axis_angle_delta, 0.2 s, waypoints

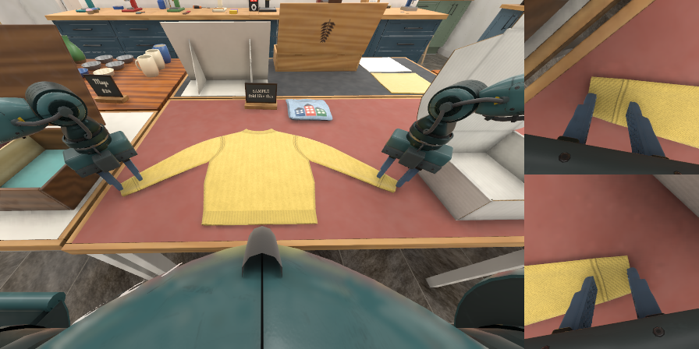R 409 -344 24, 0 1 -100, -64 -76 -1, 38. L 398 352 26, 1 0 -100, 66 -75 0, 38. Base. Head 0 49. Camera 107 0 381, 66 0 -75, 0 -100 0

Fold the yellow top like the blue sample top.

right position: 0.0 0.0 -0.3
left position: 0.0 0.0 -0.3
